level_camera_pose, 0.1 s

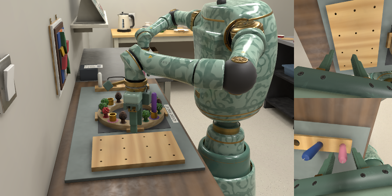R -20 466 1554, 0 100 0, 89 0 45, 48. L -34 412 824, 0 100 0, 23 0 97, 48. Base. Camera 557, 0 36 93, 100 0 0
R495617639500600500589500545048 L491603456500600500523500597048 B500500500

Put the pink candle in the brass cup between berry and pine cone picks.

R495617638500600500589500545048
